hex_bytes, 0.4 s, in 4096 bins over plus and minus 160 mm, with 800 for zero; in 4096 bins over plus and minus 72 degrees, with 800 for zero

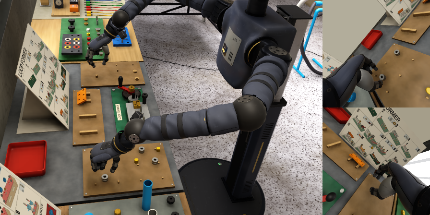R -221 778 1328, 0 100 0, -93 0 -37, 32, tips 15 24 124, 24 70 125, 7 71 125, -10 40 66, -21 39 60. L -120 836 760, 0 100 0, 99 0 -15, 20, tips 15 -22 124, 15 -71 126, 6 -43 74, -10 -40 66, -21 -39 60. Base. Camera 890, 5 60 80, 100 -8 0

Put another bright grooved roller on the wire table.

800800800800800800AA08008008008008008008008008008008008008008008007E57F5858800800800CB4800800800800800800800800800800800800800800800800800800
